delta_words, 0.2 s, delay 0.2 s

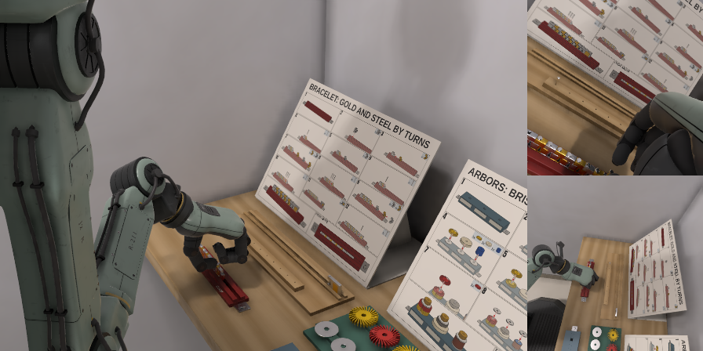R -90 717 1047, 7 100 5, 92 -9 38, 3, tips 22 40 129, 25 72 131, 8 53 88, -13 49 78. Camera 756, -1 45 89, 100 2 0

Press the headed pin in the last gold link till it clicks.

R right 3 up 7 away 3 tipnear 1 open 1t500500500i500500500m500500500r500500501
